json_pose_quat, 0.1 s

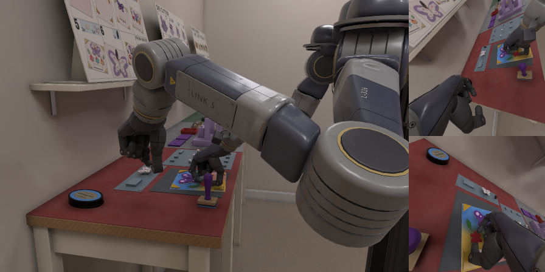R 402 -23 824, 0 -1 -100, 92 -38 0, 15, tips 17 26 107, 17 66 108, 7 45 62, -11 42 56, -22 41 51. L 467 234 948, 0 0 -100, -65 76 0, 12, tips 18 -28 107, 17 -67 108, 6 -43 74, -10 -40 66, -22 -39 59. Base. Camera 255 761 1144, 19 -96 -22, -98 -20 1
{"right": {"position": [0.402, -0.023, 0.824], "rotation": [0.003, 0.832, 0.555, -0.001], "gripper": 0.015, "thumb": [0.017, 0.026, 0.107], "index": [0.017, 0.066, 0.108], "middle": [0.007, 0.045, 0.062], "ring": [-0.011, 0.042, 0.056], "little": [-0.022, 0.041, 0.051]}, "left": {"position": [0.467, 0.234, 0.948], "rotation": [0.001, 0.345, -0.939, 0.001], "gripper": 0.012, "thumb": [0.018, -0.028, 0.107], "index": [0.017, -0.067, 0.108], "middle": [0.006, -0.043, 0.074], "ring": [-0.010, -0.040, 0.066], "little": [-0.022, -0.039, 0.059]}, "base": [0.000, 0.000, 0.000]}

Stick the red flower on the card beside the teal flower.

{"right": {"position": [0.402, -0.022, 0.820], "gripper": 0.000, "thumb": [0.016, 0.030, 0.105], "index": [0.018, 0.060, 0.106], "ring": [-0.011, 0.043, 0.056]}}
